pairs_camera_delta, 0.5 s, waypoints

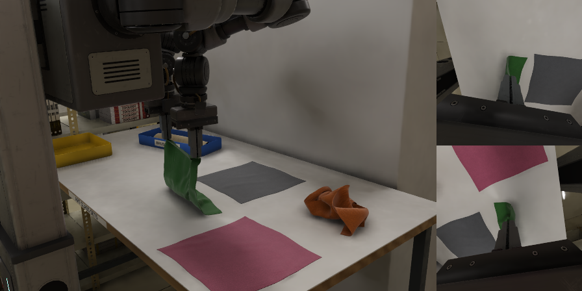R -58 18 1110, 3 96 29, -89 16 -43, 2. L -155 -32 1286, 3 96 28, 89 -16 43, 2. Base. Camera 514, -4 -96 -29

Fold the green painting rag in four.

R: position x=-1 y=-4 z=-2 rotation rx=+0.0 ry=+0.0 rz=-0.7 grip=-2 | L: position x=-1 y=-4 z=+0 rotation rx=+0.6 ry=+0.2 rz=-0.3 grip=-2 | base forward=+0 left=+0 turn_left=+0.0
